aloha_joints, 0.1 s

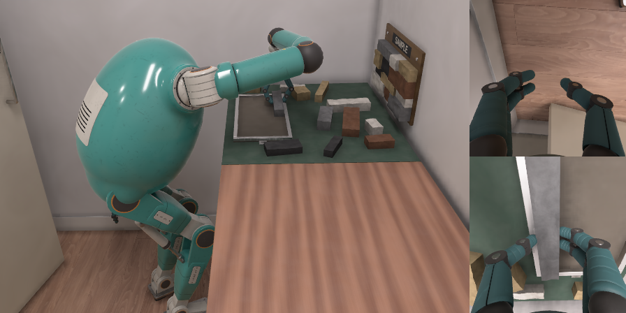R joints 125 44 -80 97 98 -87 -70, 493 -8 835, 0 -1 -100, -87 49 -1, 32, tips 0 -25 145, 12 24 146, -12 24 146. L joints 24 -9 120 54 18 -45 -63, -118 397 248, -3 7 -100, -48 -88 -5, 40, tips 0 29 146, 12 -28 147, -12 -28 147. Torso joints 331. Base. Camera -384 -1371 1484, 39 78 -49, 88 -46 -3
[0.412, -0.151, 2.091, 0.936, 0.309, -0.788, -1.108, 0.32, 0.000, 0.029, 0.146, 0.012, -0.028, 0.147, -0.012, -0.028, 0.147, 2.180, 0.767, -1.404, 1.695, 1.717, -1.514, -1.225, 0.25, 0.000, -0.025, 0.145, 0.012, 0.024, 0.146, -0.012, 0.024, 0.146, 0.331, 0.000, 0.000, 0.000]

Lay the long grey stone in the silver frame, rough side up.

[0.412, -0.150, 2.091, 0.935, 0.308, -0.787, -1.107, 0.32, 0.000, 0.029, 0.146, 0.012, -0.028, 0.147, -0.012, -0.028, 0.147, 2.178, 0.762, -1.404, 1.680, 1.715, -1.515, -1.236, 0.28, 0.000, -0.027, 0.145, 0.012, 0.027, 0.146, -0.012, 0.027, 0.146, 0.331, 0.000, 0.000, 0.000]
